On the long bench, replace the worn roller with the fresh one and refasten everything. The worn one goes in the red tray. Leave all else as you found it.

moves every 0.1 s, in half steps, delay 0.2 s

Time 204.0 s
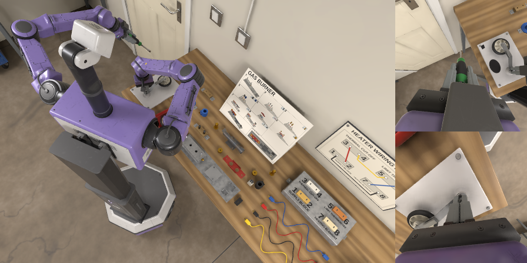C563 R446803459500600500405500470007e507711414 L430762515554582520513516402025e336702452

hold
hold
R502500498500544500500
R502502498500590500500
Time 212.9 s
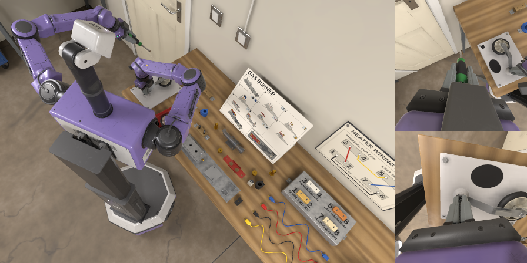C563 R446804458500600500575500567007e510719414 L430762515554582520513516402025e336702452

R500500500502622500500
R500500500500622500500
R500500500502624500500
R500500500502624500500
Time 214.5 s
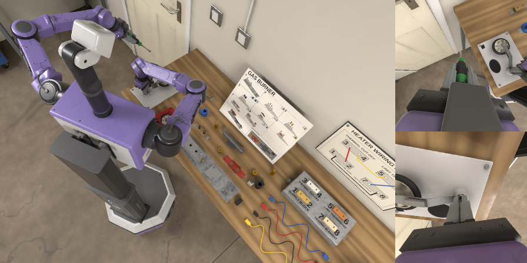C563 R446805458500600500446500416007e513734411 L429762515554582520513516402025e336702452

R502500500500498500508
hold
hold
hold
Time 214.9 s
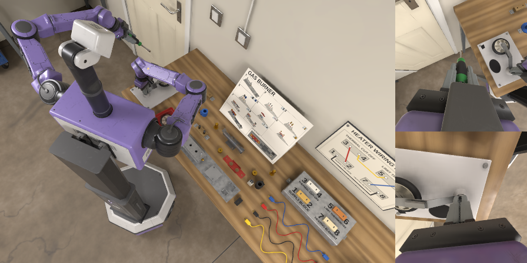C563 R446805458500600500446500416015e514734411 L429762515554582520513516402025e336702452

R498500498500492500500
R498500498500456500500
R500500498500414500500
R500500500500386500500
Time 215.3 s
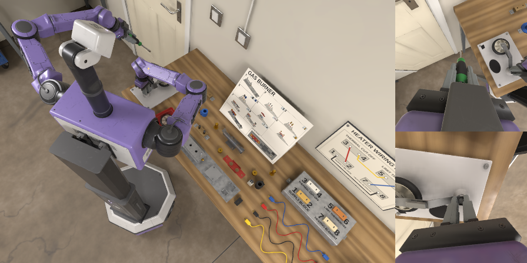C563 R446805458500600500454500411015e513733411 L430762515554582520513516402025e336702452

R500500500500378500500
R500500500500376500500
R500500498500376500500
R500500498500378500500
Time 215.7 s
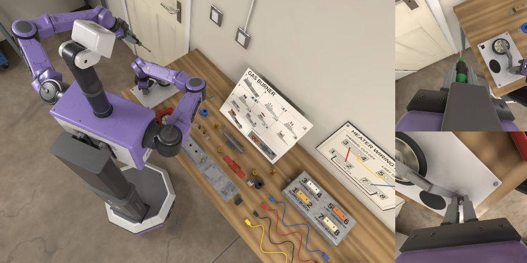C563 R446805458500600500529500404015e513728412 L430762515554582520513516402025e336702452

R500500500500378500500
R502500502500378500500
R502500500500378500500
R502500500500378500500
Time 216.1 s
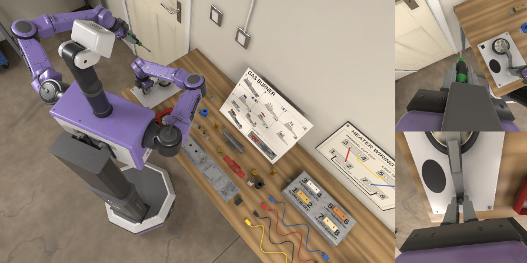C563 R446805458500600500589500455015e512724413 L429762515554582520513516402025e336702452

R500500500500376500500
R500500500500376500500
R500500500500378500500
R500500500500378500500
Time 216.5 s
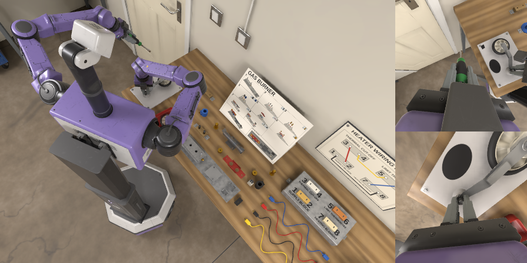C563 R446805458500600500597500523015e511720414 L429762515554582520513516402025e336702452

R500500500500378500500
R500498500500378500500
R502498500500378500500
R500498500500374500500
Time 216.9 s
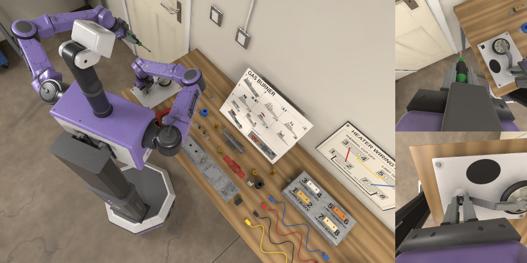C563 R446805458500600500543500590020e510717414 L429762515554582520513516402025e336702452

R496498501500368500500
R494498501500362502500
R498502498498368500500
R500500500498372500500
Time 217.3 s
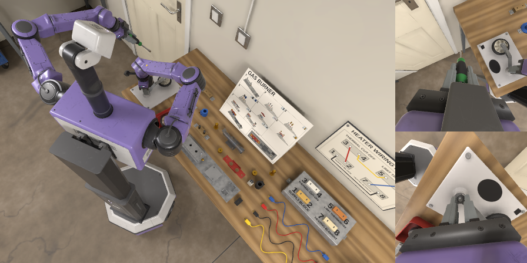C563 R446805458501600501476499597015e508715414 L430762515554582520513516402025e336702452

R500500498498374500500
R502500500498374500500
R500500500500382500500
R500498500500422500500
